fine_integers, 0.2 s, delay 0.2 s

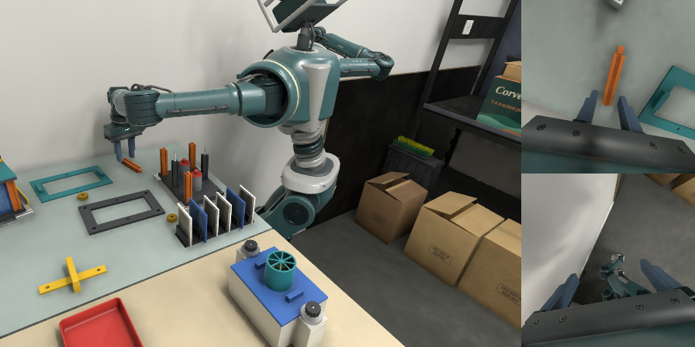R 101 -469 217, 0 0 -100, -98 -18 0, 110. L 514 265 33, 0 0 -100, 27 96 0, 36. Base. Camera -268 1084 613, 29 -82 -49, -92 -39 11
10150,-46895,21670,24072,-20167,48,11000,51414,26490,3300,4251,31127,17,3600,0,0,0

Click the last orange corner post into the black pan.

10146,-46896,21666,24072,-20167,48,11000,51352,26521,1245,4250,31116,21,3600,-2,-3,0
